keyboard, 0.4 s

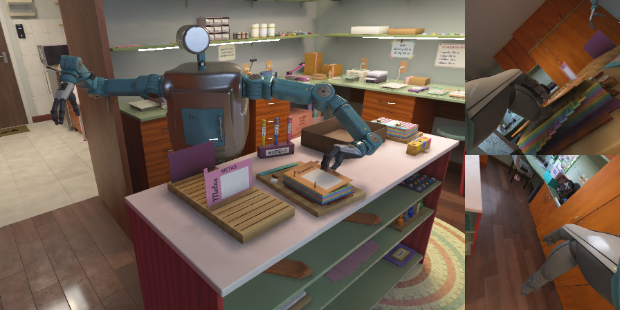R -668 336 1262, 0 100 0, -17 0 -99, 96, tips 15 -12 123, 21 106 124, 4 106 125. L 330 502 1066, -62 68 -39, 57 74 36, 18, tips 14 -30 124, 22 -62 126, 3 -63 125. Base. Camera 1385, -1 38 93, 100 3 0

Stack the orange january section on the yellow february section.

L> d7 r2 w5 z3 thumb 1 0 0
